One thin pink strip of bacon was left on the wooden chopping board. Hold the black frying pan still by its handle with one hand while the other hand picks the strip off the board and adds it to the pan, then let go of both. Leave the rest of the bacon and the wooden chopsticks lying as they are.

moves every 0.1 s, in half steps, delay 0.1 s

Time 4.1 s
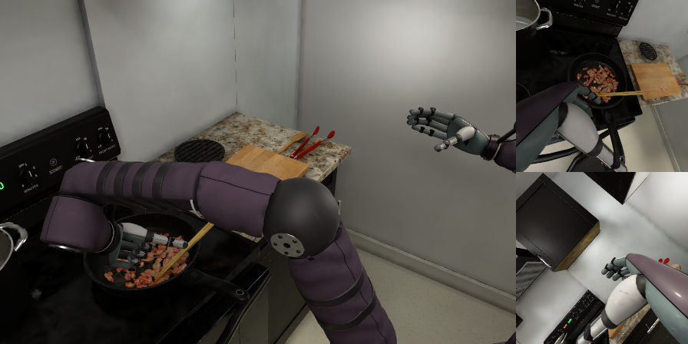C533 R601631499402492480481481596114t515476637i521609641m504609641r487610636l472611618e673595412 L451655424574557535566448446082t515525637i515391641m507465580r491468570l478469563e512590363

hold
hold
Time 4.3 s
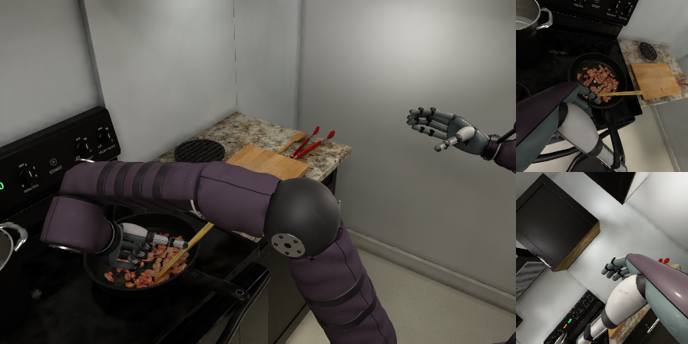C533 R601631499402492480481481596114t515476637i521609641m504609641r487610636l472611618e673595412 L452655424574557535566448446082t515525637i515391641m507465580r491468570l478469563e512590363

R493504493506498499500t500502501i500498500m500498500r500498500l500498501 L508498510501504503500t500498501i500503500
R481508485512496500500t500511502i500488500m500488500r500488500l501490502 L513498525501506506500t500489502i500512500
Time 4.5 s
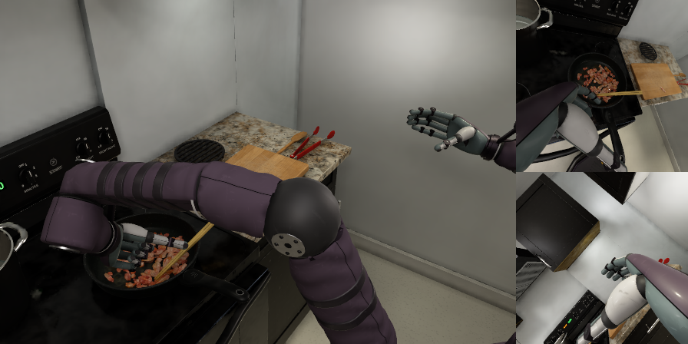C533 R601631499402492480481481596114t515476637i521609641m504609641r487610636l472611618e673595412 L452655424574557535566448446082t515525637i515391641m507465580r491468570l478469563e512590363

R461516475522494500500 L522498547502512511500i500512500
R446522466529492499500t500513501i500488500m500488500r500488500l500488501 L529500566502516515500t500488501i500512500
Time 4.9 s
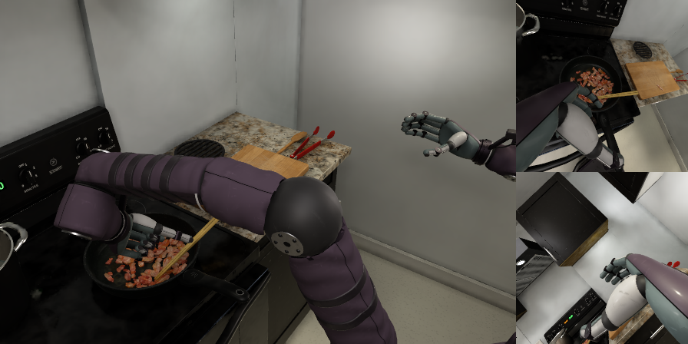C533 R594634495403496475478470593091t515490640i521595641m504596641r488596636l473597621e673596415 L455656431573562530565453441061t515511640i515405641m507465580r491468570l478469563e513589363

R413536442548488500500t500509501i500495500 L549504605504528527500t500488493i500512493
R410536440549488498500t500501500i500498500 L550506608503528528500t500489485i500512485
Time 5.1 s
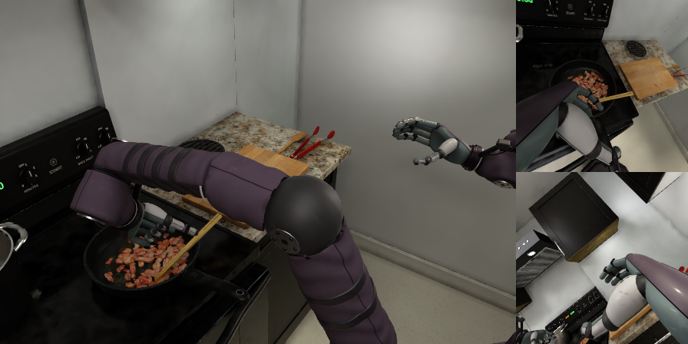C533 R588638491404500472475459588086t515492640i521593641m504593641r488594636l473596621e672597418 L458656439570566526564458435046t515501638i515414639m507465580r491468570l478469563e513589364

R411536439549486498500 L551506606504528527500t500490485i500512485
R411536439549486498500 L553508607504528527500t500488489i500511490
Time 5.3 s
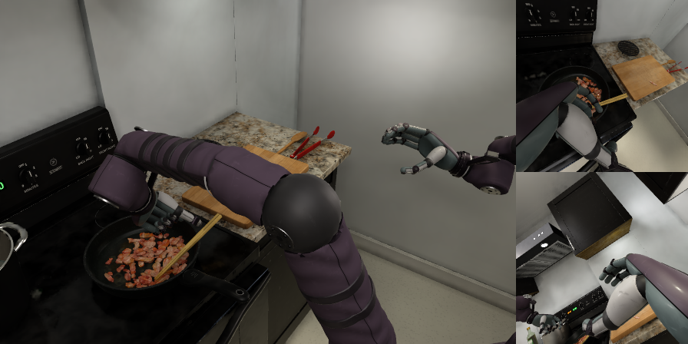C533 R580641486405504469472447580081t515495640i521591641m504592641r488593636l473595621e671599422 L462657448567572520561463430034t515493629i515423629m507465580r491468570l478469563e513589365

R412536437549486498500 L551508606506528528500t500488496i500511497
R412534437549486498500 L552510609505528529500t500489498i500506499
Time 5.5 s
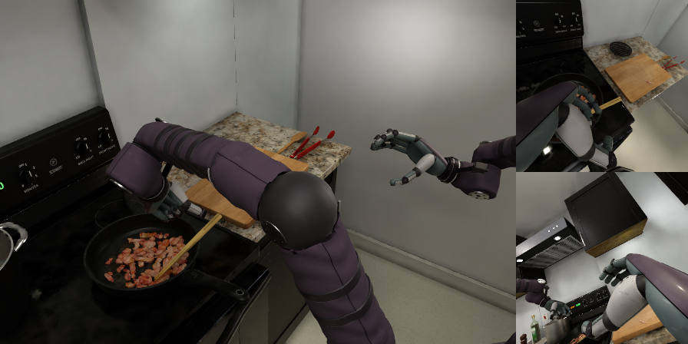C533 R573644481406509466468437571084t515493640i521591641m504592641r488593636l473595621e670600426 L466658457563576516558468425024t515487622i515430623m507465580r491468570l478469563e512590367

R412534437549488498500 L553510607505528529500t500498500i501505500
R411532436549488498500 L553512607504530527500t500501500i501504500
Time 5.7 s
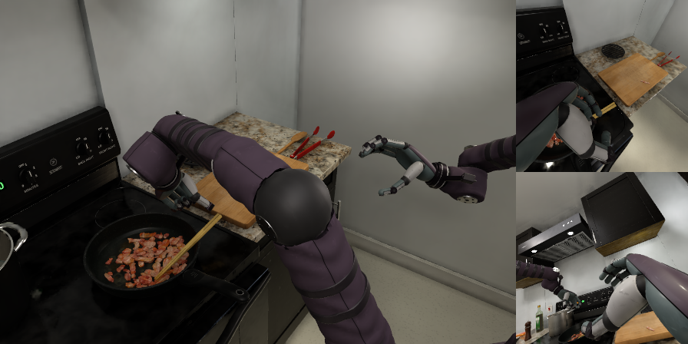C533 R566648476408515464465428560084t515493640i521592641m504592641r488593636l473595621e668602430 L470660465558581512554473420015t515480622i515435623m507465580r491468570l478469563e510590369

R411532436549488498500 L551512606504530527500t500501500
R412532434549486498500 L551516606504528527500t500499500i500502500
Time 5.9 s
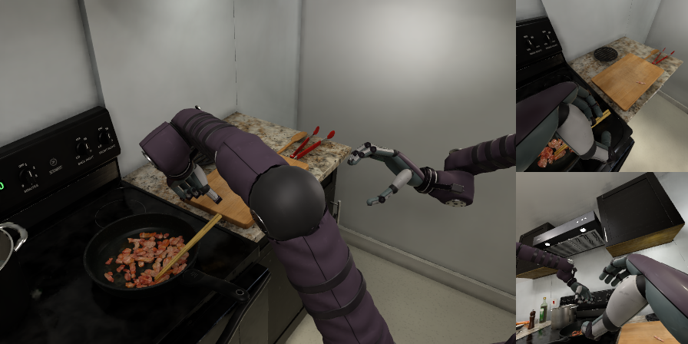C533 R558651471409520464463421549084t515492640i521592641m504592641r488593636l473595621e665603433 L474661474552585508548478415015t515482622i516437623m507465580r491468570l478469563e509591372

R412532434549486498500 L554516605506528528500t500499500
R413532435549486498500 L554518605506528528500t500496499i500505498m500500498r500499498l500500499
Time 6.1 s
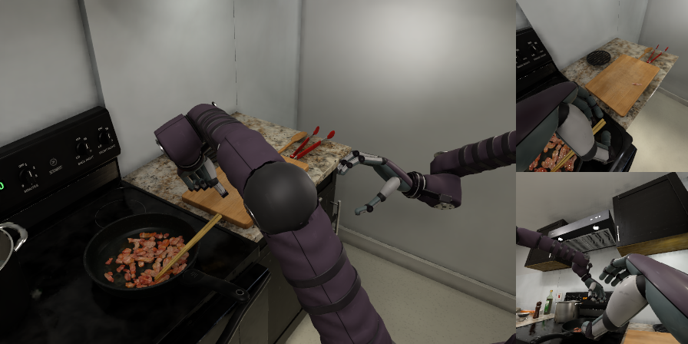C533 R551654466411526463461415536084t515492640i521592641m504592641r488593636l473595621e662604436 L477663483546588505543482411014t515480622i516438623m507465580r491468570l478469563e507592377

R413534432549488498500 L554518605506528528500t501497500i499500500m500500499r501500500l500499500
R413534432549488498500 L552522604506528528500t500496499i500503498m500500499r500500499l500500499
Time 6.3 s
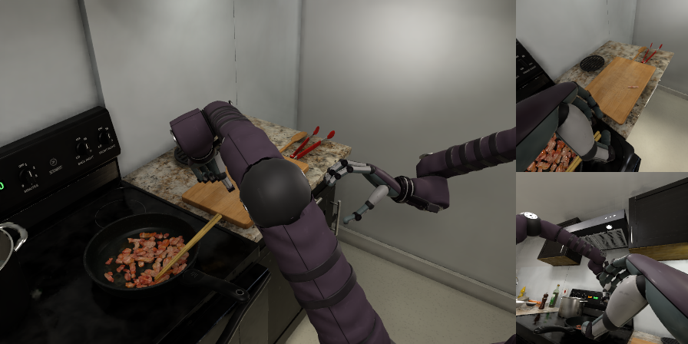C533 R544657461412531464459411522084t515492640i521592641m504592641r488593636l473595621e658606439 L481664491540592502536487408011t515479621i516441622m507465579r491468569l478469562e505594382

R412534434549488498500 L553524603506528528500t500500501i500498501m500500501r500500501l500500501
R412534434549488498500 L553524603506528528500
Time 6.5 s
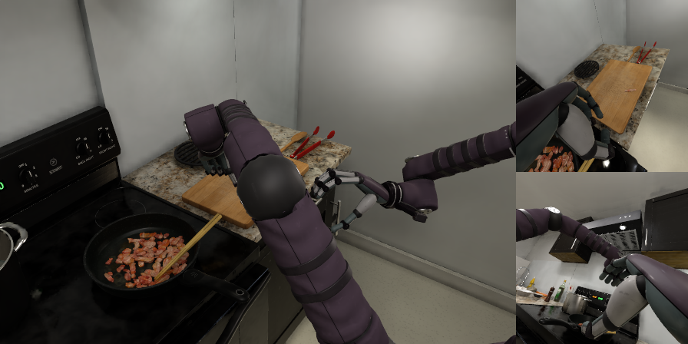C533 R536660455414537466458410508084t515492640i521592641m504592641r488593636l473595621e654607442 L485666500533594501530490405009t516477621i516441622m507465579r491468570l478468562e504596387

R412534434549486498500 L553528603504528527500
R412536434549486498500 L551530602503528528500
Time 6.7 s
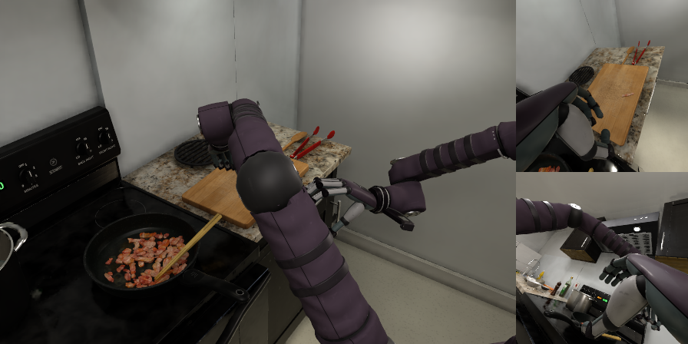C533 R529663450415542468458410494084t515492640i521592641m504592641r488593636l473595621e649607443 L488669509526597500523494403010t516478622i516439623m507465580r491468570l478468563e503598394

R412536437549488498500 L552536600505528529500
R411538439549488498500 L552538597506530528500
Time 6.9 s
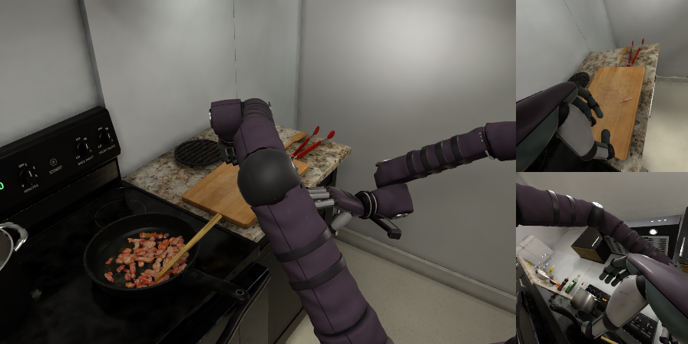C533 R521667445417547470458412480084t515492640i521592641m504592641r488593636l473595621e644608445 L492672517518598498515495401011t516478622i516439623m507465580r491468570l478468563e503601401

R410538440549488498500 L551544594506528528500e510548585
R411540443546488499500 L547550589505526525500e511550583
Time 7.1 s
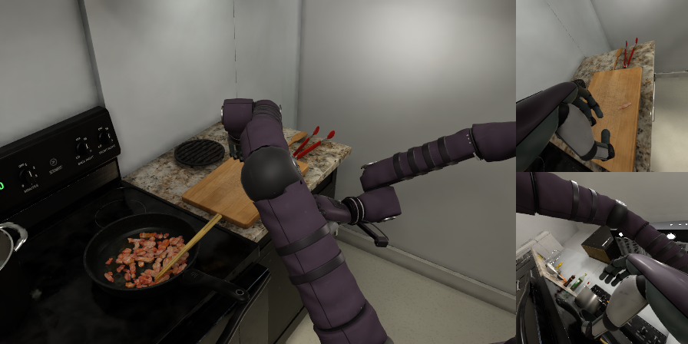C533 R514670441418551474458415467084t515492640i521592641m504592641r488593636l473595621e638609446 L496675525510599498507498400011t516478622i516439623m507465580r491468570l478468563e505604408

R415542448542490498500 L541556581504518519500
R422542455532492499500 L535556568
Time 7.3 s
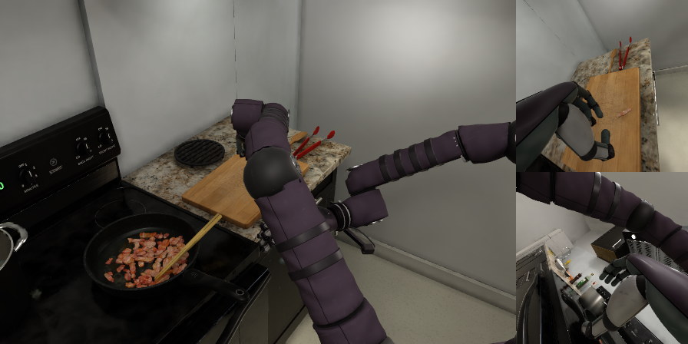C533 R506674437419554478459421455084t515492640i521592641m504592641r488593636l473595621e631610446 L499679533503600499500499400011t516478622i516439623m507465580r491468570l478468563e505608414

R433540464520496498500 L524554548502504504500
R442536472510498499500 L517550532
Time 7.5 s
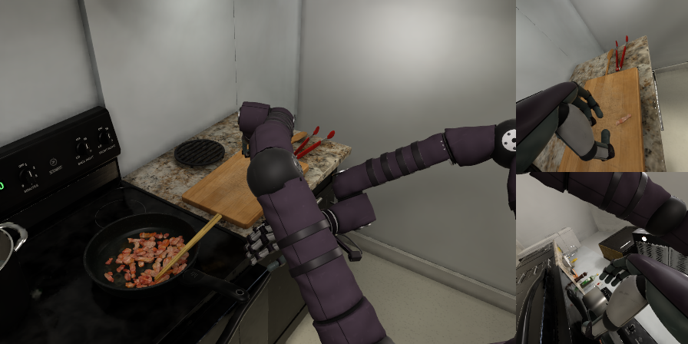C533 R500678433420557481460425447084t515492640i521592641m504592641r488593636l473595621e625611446 L502684538500600499497499400011t516478622i516439623m507465580r491468570l478468563e507612420

R455528481 L511540516
R468520487 L507528507
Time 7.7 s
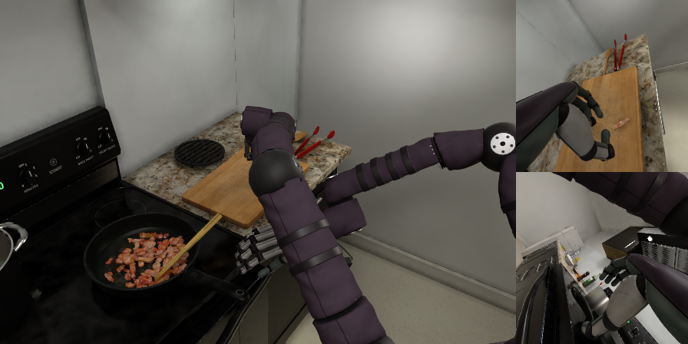C533 R495681431420557482460427445084t515492640i521592641m504592641r488593636l473595621e620614447 L503688541500600499497499400011t516478622i516439623m507465580r491468570l478468563e507615424

R484512492 L504516500
R493504496 L503506499
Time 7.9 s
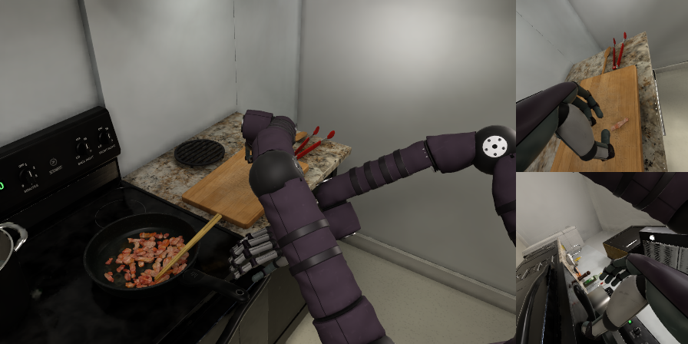C533 R492683431420557482460427445084t515492640i521592641m504592641r488593636l473595621e617616448 L503691542500600500497500400011t516478622i516439623m507465580r491468570l478468563e508616425

hold
hold
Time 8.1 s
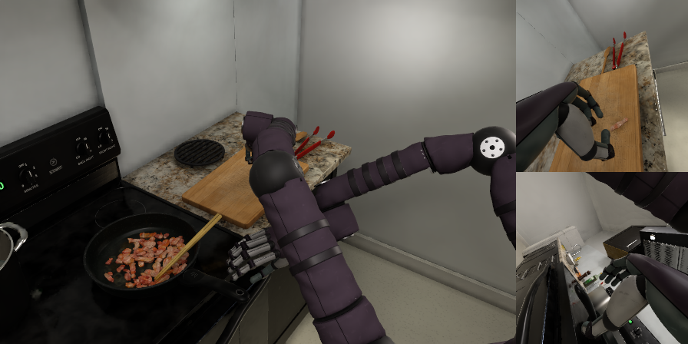C533 R492683430420557482460427445084t515492640i521592641m504592641r488593636l473595621e616616448 L503691542500600500497500400011t516478622i516439623m507465580r491468570l478468563e508616425

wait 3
R504498498
R504496498
hold
R504496498
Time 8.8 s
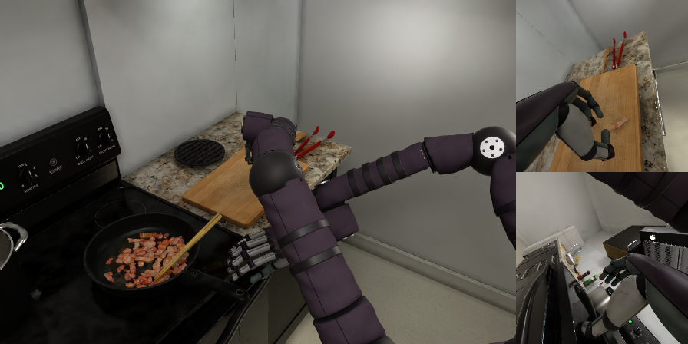C533 R492683430420557482460427445084t515492640i521592641m504592641r488593636l473595621e616616448 L503692542500600500497500400011t516478622i516439623m507465580r491468570l478468563e508616425

hold
hold
hold
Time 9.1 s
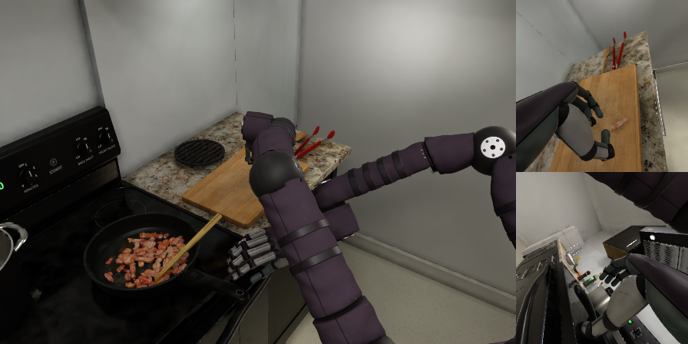C533 R492683430420557482460427445084t515492640i521592641m504592641r488593636l473595621e616616448 L503692542500600500497500400011t516478622i516439623m507465580r491468570l478468563e508616425

R494504498t500505500i500495500m500495500r500495500l500495500
R483512496
R467522493t500505500i500495500m500495500r500495500l500495500
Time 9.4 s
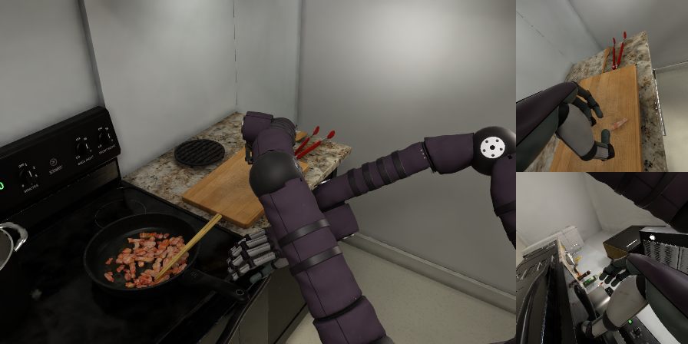C533 R491683430420557482460427445079t515495640i521589641m504590641r488590636l473593621e616616448 L503692542500600500497500400011t516478622i516439623m507465580r491468570l478468563e508616425

R456530491t500505500i500495500m500495500r500495500l500495500
R454530490i500495500m500495500r500495500l500495500e452534505 L507502500
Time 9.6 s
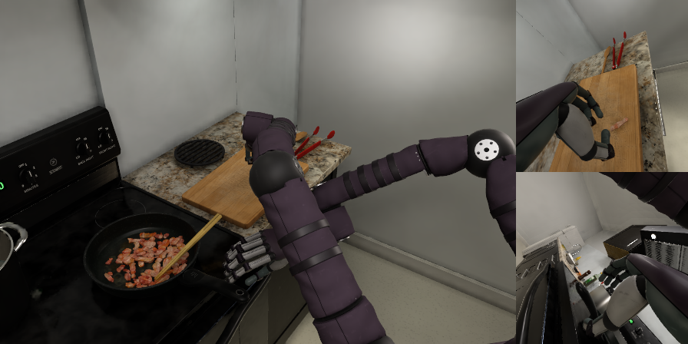C533 R488685430420557482460427445074t515498640i521586641m504587641r488587636l473590621e614618449 L503692542500600500497500400011t516478622i516439623m507465580r491468570l478468563e508616425

R462526490t500504500i500495500m500495500r500495500l500495500e457530501 L512508500
R472520492t500503500i500495500m500495500r500495500l500495500 L519520500
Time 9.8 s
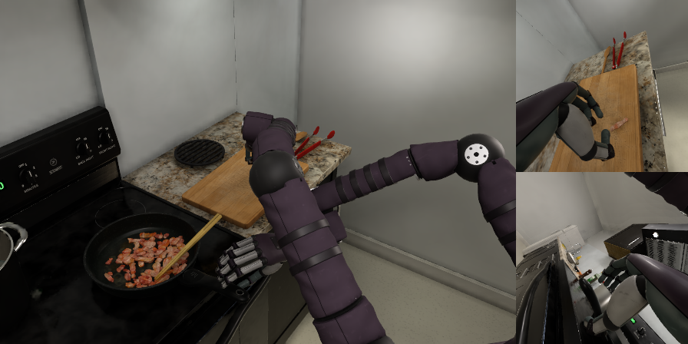C533 R484688429420557482460427445067t515500640i521583641m504583641r488584636l473586621e610621449 L503692542500600500497500400011t516478622i516439623m507465580r491468570l478468563e508616425

R480514494t500503500i500495500m500495500r500495500l500495500 L521528501
Rt500503500i500495500m500495500r500495500l500495500 L521534501
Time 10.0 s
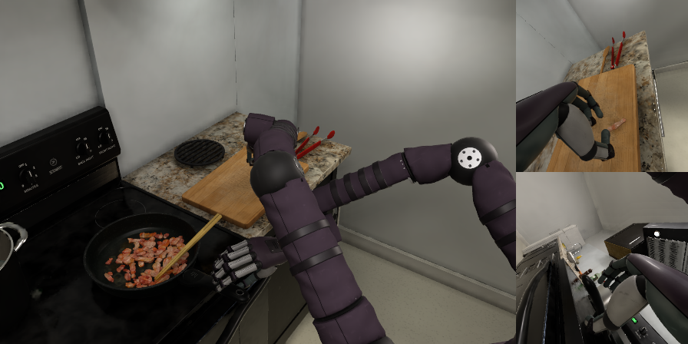C533 R482690429420557482460427445062t515502640i521580641m504580641r488581636l473583621e607623449 L504694542500600500497500400011t516478622i516439623m507465580r491468570l478468563e508616426

Rt500503500i500495500m500495500r500495500l500495500 L516536501
Rt500503500i500495500m500495500r500495500l500495500 L512534500
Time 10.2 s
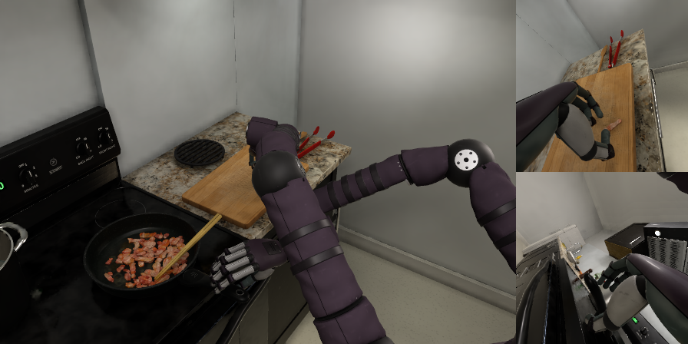C533 R481690428420557482460427445057t515504640i521577641m504577641r488578636l473580621e606624449 L506697542500600500497500400011t516478622i516439623m507465580r491468570l478468563e509617426

Rt500503500i500495500m500495500r500495500l500495500 L508528498
Rt500504500i500495500m500495500r500495500l500495500 L506518499
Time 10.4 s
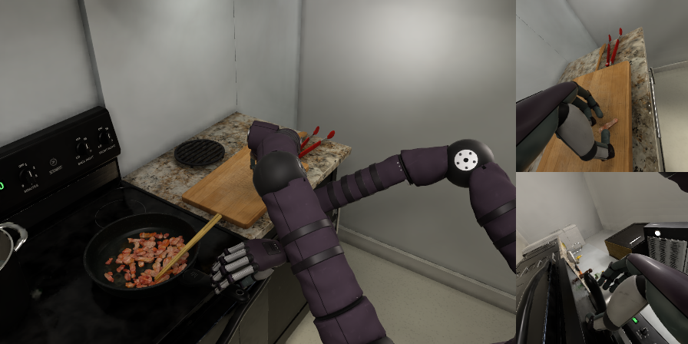C533 R481690429420557482460427445052t515506640i521573641m504574641r488574636l473577621e606624449 L507700542500600500497500400011t516478622i516439623m507465580r491468570l478468563e509617427

Rt500504500i500495500m500495500r500495500l500495500 L504510498
Rt500504500i500495500m500495500r500495500l500495500
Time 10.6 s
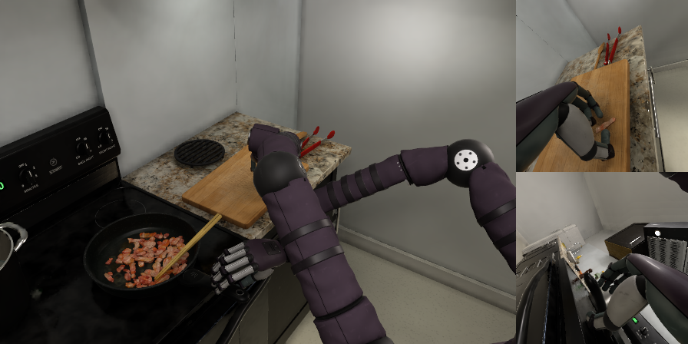C533 R480690429420557482460427445046t515509640i521570641m504571641r488571636l473573621e606624449 L507701542500600500497500400011t516478622i516439623m507465580r491468570l478468563e509618428

Rt500504500i500495500m500495500r500495500l500495500 L501502498
Rt500504500i500495500m500495500r500495500l500495500
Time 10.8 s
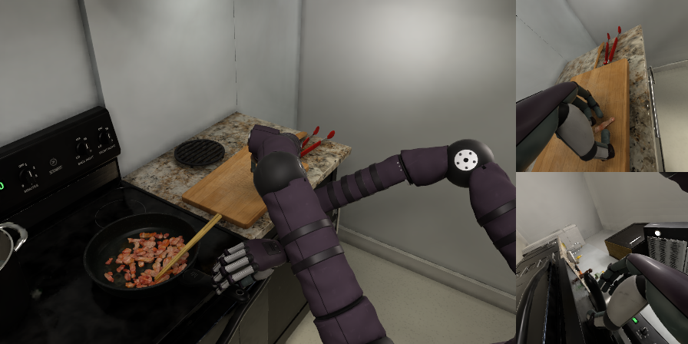C533 R481690428420557482460427445041t515511640i521567641m504568641r488568636l473570621e606624449 L507702542500600500497500400011t516478622i516439623m507465580r491468570l478468563e509618428

Rt500505500i500495500m500495500r500495500l500495500
Rt500505500i500495500m500495500r500495500l500495500
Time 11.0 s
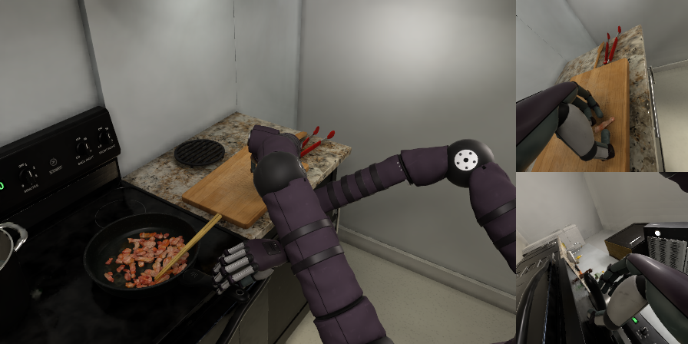C533 R481690429420557482460427445035t515514640i521564641m504564641r488565636l473567621e606624449 L507702542500600500497500400011t516478622i516439623m507465580r491468570l478468563e509618428

Rt500505500i500495500m500495500r500495500l500495500
Rt499505500i500500499m500495500r500495500l500495500
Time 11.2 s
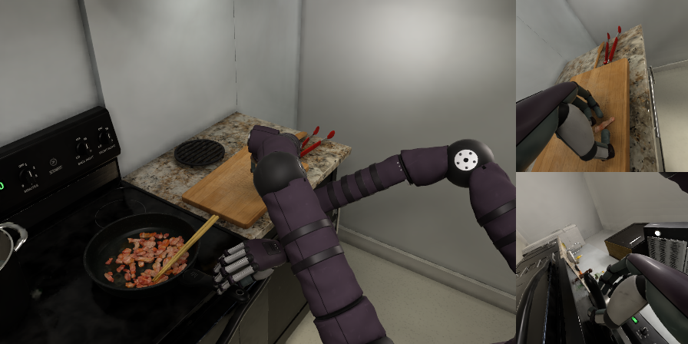C533 R481690428420557482460427445029t516517640i521562641m504561641r488562636l473564621e606624449 L507702542500600500497500400011t516478622i516439623m507465580r491468570l478468563e509618428

Rt499505500m500495500r500495500l500495500
Rt500505500i500502500m500495500r500495500l500495500
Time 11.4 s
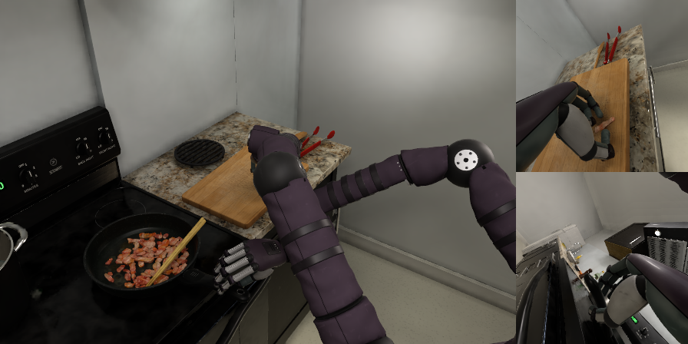C533 R481690428420557482460427445024t515520640i521561640m504558641r488558636l473561621e606624449 L507702542500600500497500400011t516478622i516439623m507465580r491468570l478468563e509618428

Rt500505500m500495500r500495500l500495500
Rt500505500m500500499r500495500l500495500
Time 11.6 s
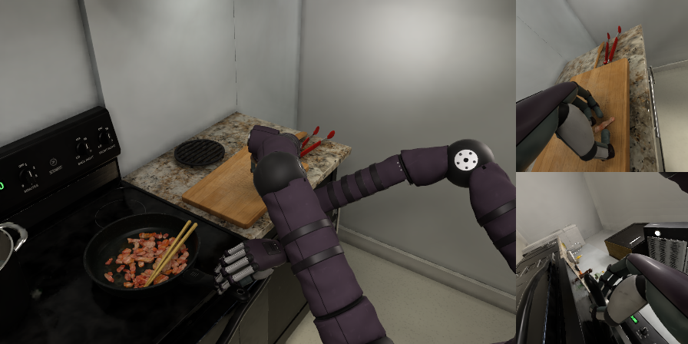C533 R481690428420557482460427445022t515522640i521562641m504556641r488555636l473557621e606624449 L507702542500600500497500400011t516478622i516439623m507465580r491468570l478468563e509618428

Rt500504499i500498499m500498498r500499500l500499500
Rt501510497i500495498m500496498 L502500497
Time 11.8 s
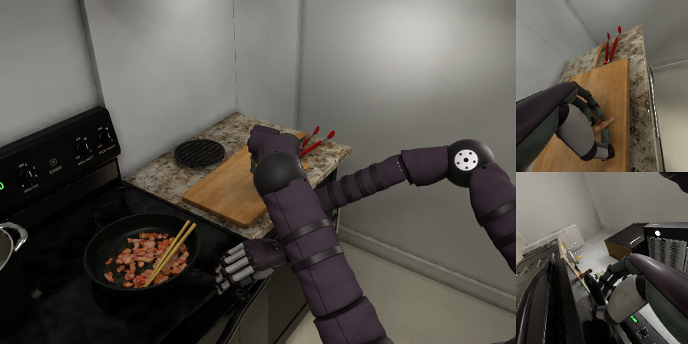C533 R481690429420557482460427445020t515524640i521562641m504557641r488552636l473554621e606624449 L507702542500600500497500400011t516478622i516439623m507465580r491468570l478468563e509618428

Rt501512497i500494498m500494498 L502502497
Rt500509498 L502506497
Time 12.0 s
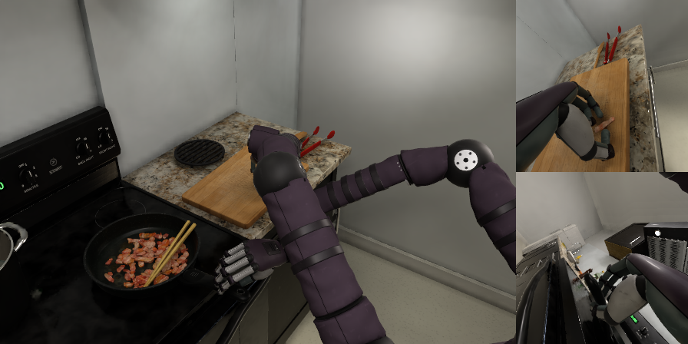C533 R481691429420557482460427445017t516526639i521560640m504556641r488553636l473555621e606624449 L507702542500600500497500400011t516478622i516439623m507465580r491468570l478468563e509618428

Rt499510498 L503508499
L503510499
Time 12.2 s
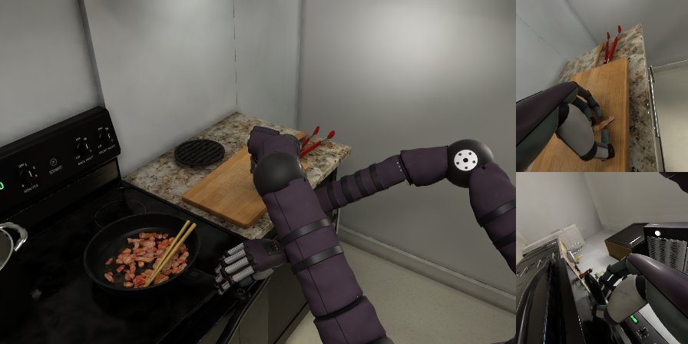C533 R480690429420557482460427445016t516526639i521559640m504555640r488553636l473556621e606624449 L507703542500600500497500400011t516478622i516439623m507465580r491468570l478468563e509618428

Rt499512497i499495499m500494498r500499500l500499500 L503510499
L504510498
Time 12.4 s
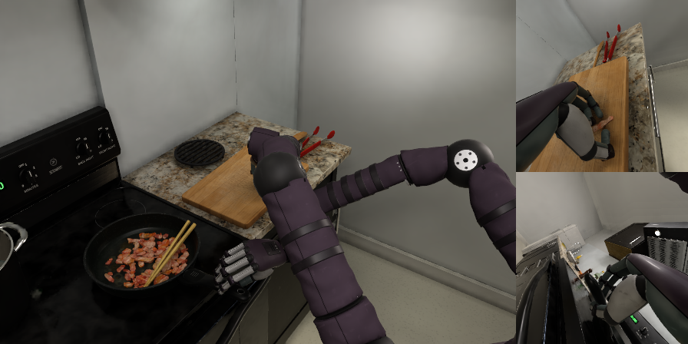C533 R480691429420557482460427445016t516526639i521559640m504555640r488553636l473556621e606624449 L507704542500600500497500400011t516478622i516439623m507465580r491468570l478468563e509618428

L504512498499502502500
L503498499500500500500i499499501
